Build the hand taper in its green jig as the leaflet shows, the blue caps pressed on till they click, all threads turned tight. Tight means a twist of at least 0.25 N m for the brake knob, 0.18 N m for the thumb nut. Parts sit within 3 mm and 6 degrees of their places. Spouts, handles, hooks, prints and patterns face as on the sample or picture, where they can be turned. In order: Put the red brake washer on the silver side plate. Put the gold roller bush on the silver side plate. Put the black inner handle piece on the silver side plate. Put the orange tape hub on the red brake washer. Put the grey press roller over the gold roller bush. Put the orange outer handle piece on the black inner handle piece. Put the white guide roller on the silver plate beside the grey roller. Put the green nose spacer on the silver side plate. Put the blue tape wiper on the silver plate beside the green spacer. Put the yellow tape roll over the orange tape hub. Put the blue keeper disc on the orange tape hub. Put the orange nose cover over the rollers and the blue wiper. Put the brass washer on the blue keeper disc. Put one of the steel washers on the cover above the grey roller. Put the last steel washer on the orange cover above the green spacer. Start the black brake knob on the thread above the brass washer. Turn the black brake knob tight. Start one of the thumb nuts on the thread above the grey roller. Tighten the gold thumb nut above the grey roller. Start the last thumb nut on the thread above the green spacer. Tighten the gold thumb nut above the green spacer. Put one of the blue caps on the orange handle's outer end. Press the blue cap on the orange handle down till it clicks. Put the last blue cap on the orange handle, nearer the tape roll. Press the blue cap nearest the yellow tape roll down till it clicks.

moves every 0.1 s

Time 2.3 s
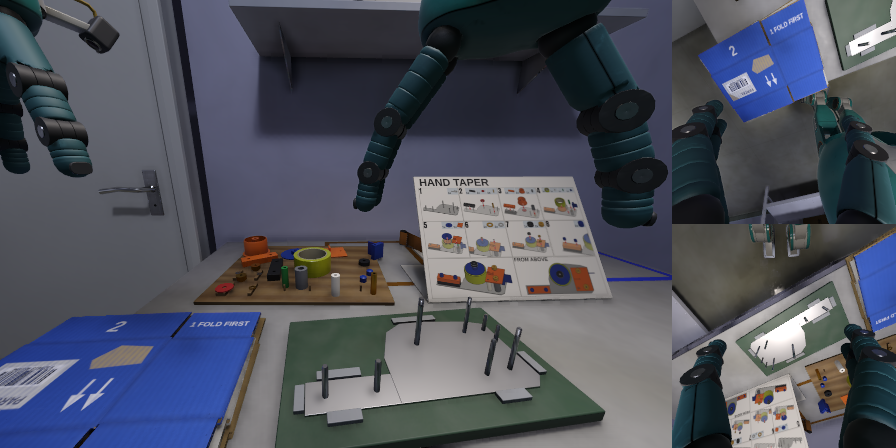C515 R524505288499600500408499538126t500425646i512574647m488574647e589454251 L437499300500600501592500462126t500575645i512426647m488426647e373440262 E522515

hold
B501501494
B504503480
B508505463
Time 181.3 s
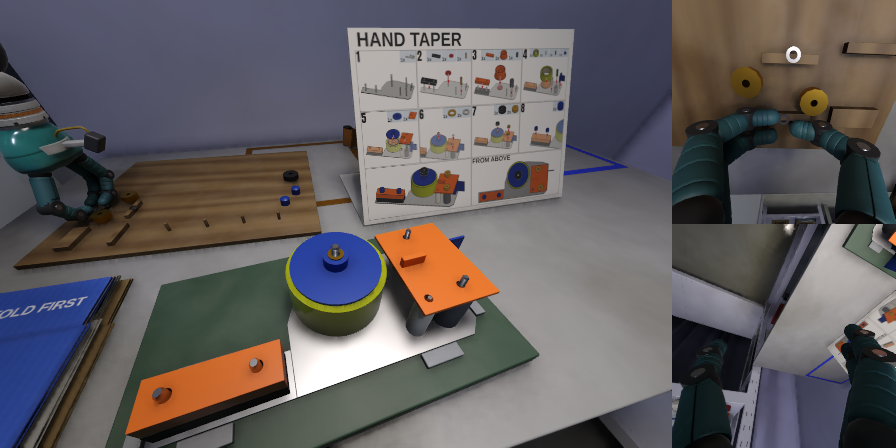C540 R581495251525594523433500574126t500425646i512574647m488574647e619441184 L390561331500600500515500401010t500514630i512487630m488486631e369451281 E528540

Lt500495500i500505500m500506499
hold
Lt500501500i500501500m500505500
Lm500505501
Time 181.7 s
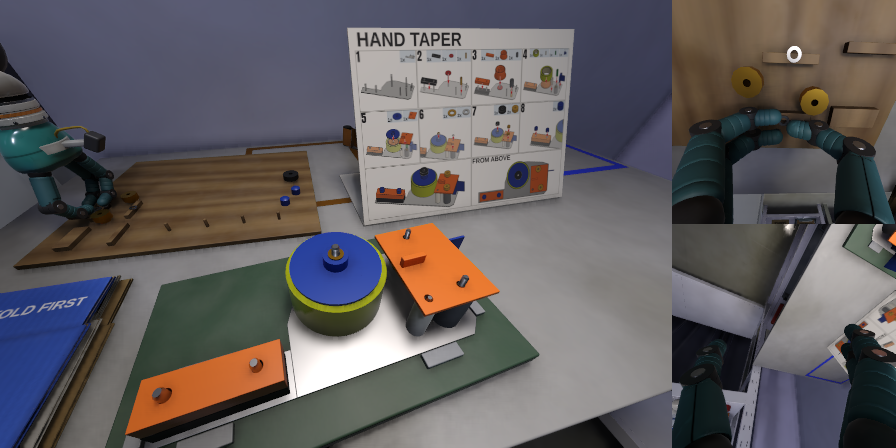C540 R581495251525594523433500574126t500425646i512574647m488574647e619441184 L390561332500600500515500401003t500511630i512489631m488492630e369451281 E528540

Lt500500499m500499500
hold
Lt500498500i500502500m500498499
L500500499
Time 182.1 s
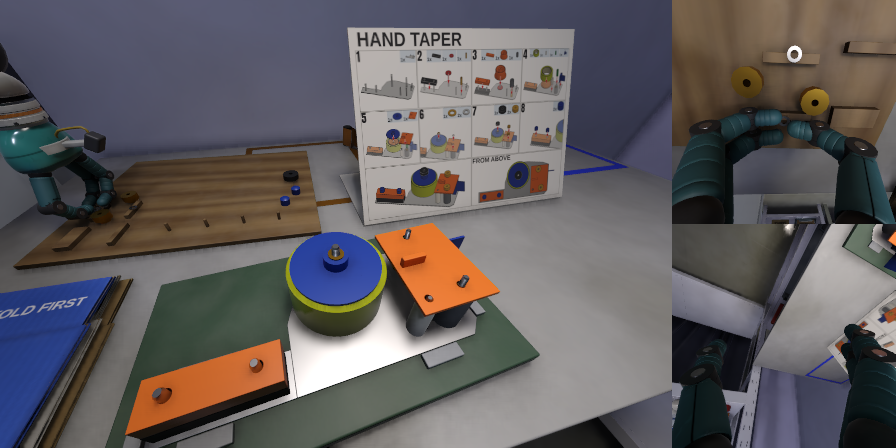C540 R581495251525594523433500574126t500425646i512574647m488574647e619441184 L390561332500600500515500401004t500512629i512490630m488492630e369451281 E528540

L500497499
L500495500
L500493501
L500493500
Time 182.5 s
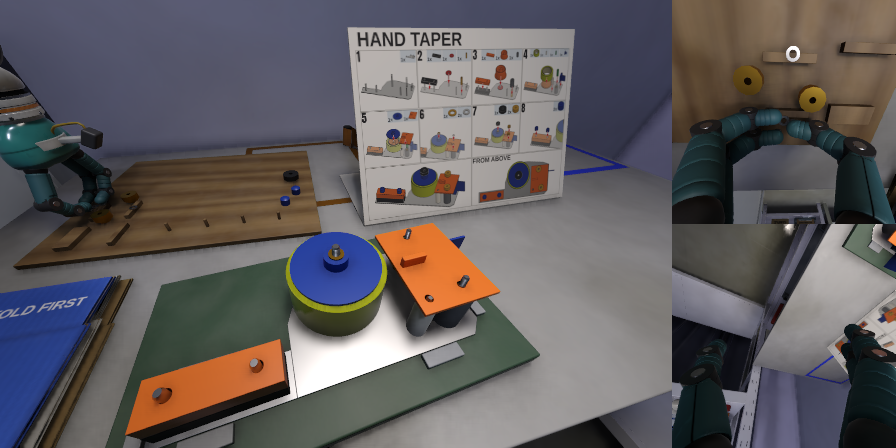C540 R581495251525594523433500574126t500425646i512574647m488574647e619441184 L390559331500600499515499401003t500511630i512490631m488492630e369450280 E528540

L500495500
hold
hold
hold
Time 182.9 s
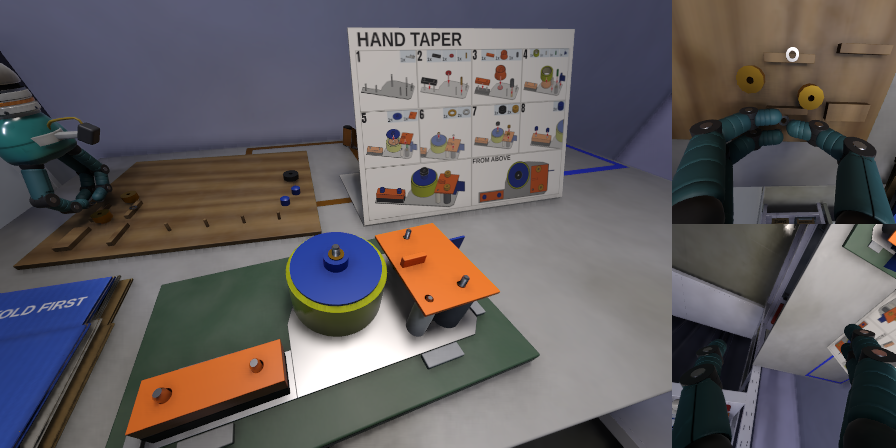C540 R581495251525594523433500574126t500425646i512574647m488574647e619441184 L390558331500600499515499401003t500511630i512490631m488492630e369449280 E528540

L500495500
L502488499
L509481497500503500500
L519477493500507500500
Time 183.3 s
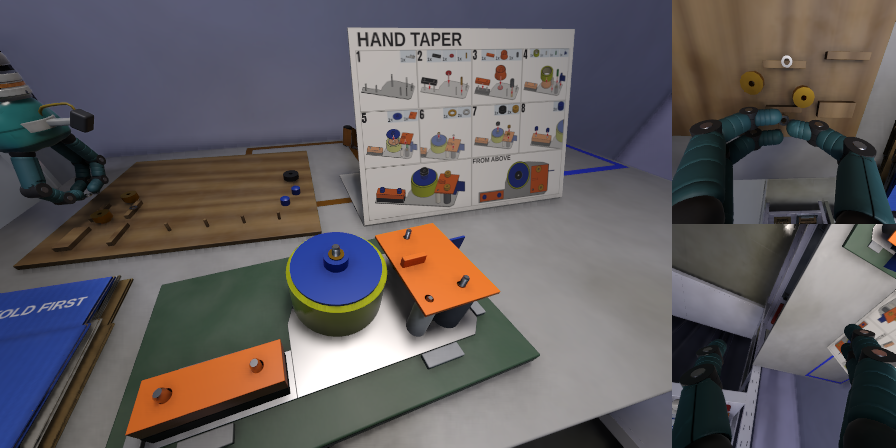C540 R581495251525594523433500574126t500425646i512574647m488574647e619441184 L392552331500600500512500401003t500511630i512490631m488492630e369446278 E528540

L533480488500511500500
L546485483500515500500
L554489481500517500500
L557491480500519500500
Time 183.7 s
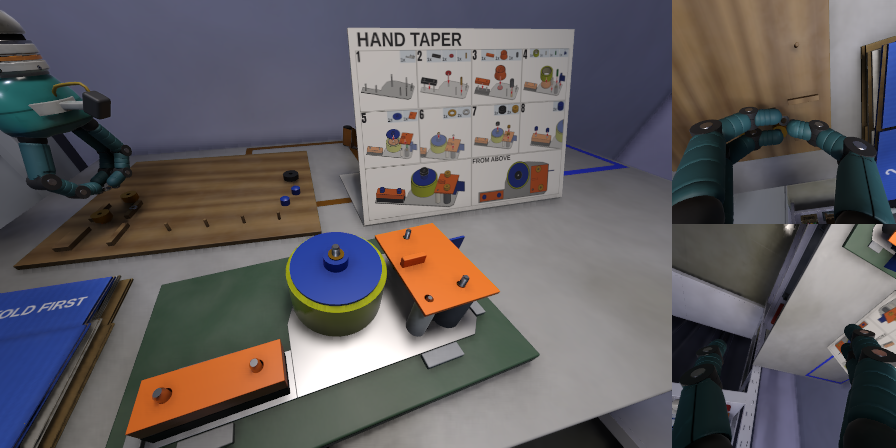C540 R581495251525594523433500574126t500425646i512574647m488574647e619441184 L413545324500600500490500401003t500511630i512490631m488492630e370445278 E528540

L557492480500519500500
L557492479499519500500e510518523
L557491479499519500500
L557491480500519500500
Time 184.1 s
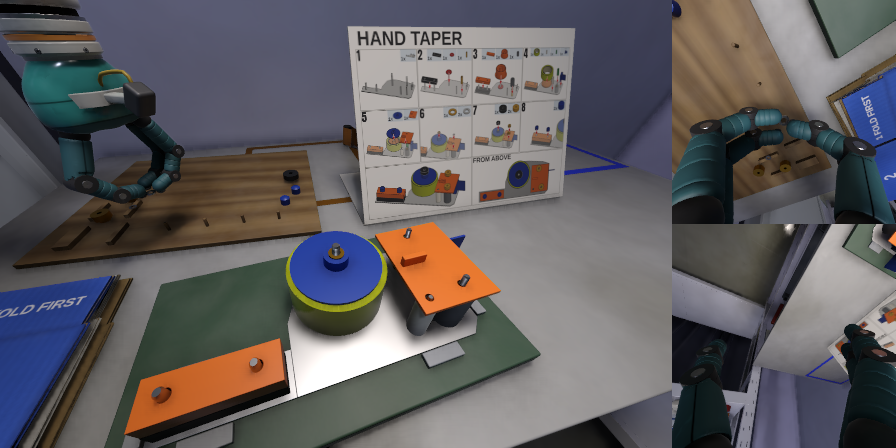C540 R581496251525594523433500574126t500425646i512574647m488574647e619441185 L438542315500600500462500408003t500511630i512490631m488492630e374453287 E528540

L557491480500519500500
L557491480500519500500
L557491480500518499500
L557492480499518499500e547524535
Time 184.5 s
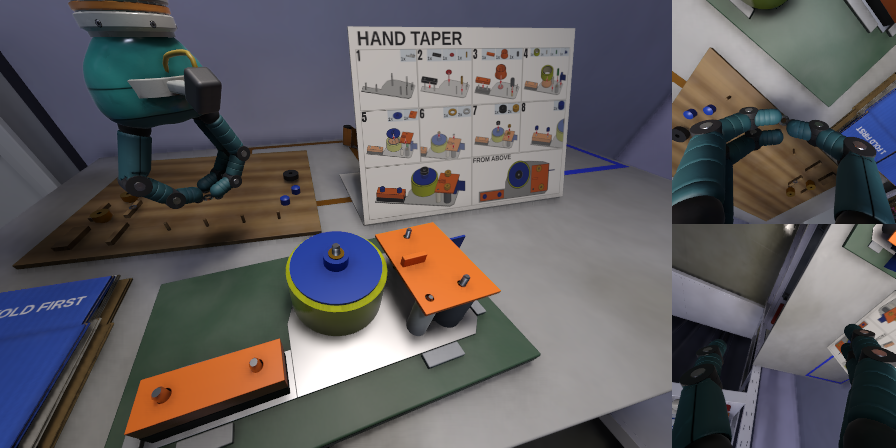C540 R581496251526594523433500574126t500425646i512574647m488574647e619441185 L463538306500600500438500422003t500511630i512490631m488492630e387466302 E528540

L557492481499519500500e555520533
L557491481500519500500
L557491480500519499500
L557492480500519500500
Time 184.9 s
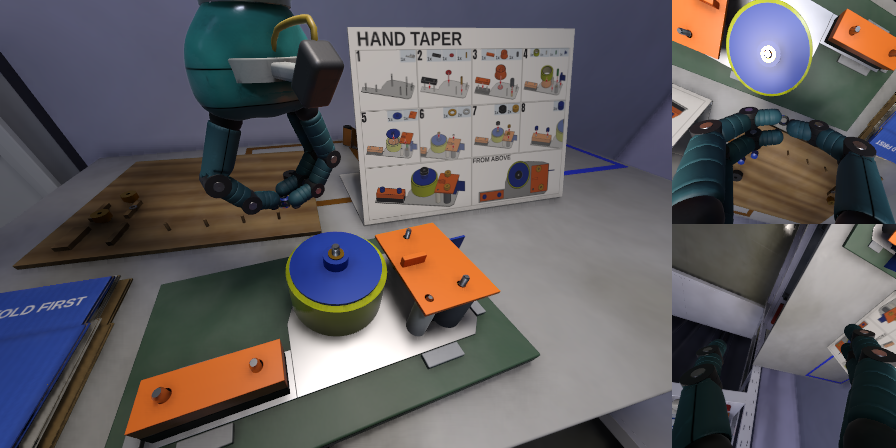C540 R581496251526594523433500574126t500425646i512574647m488574647e619441185 L488535298500600499418500443003t500511630i512490631m488492630e412474315 E528540

L558491480500519500500
L558491480500518499500
L557492480500518499500
L556493480500518499500
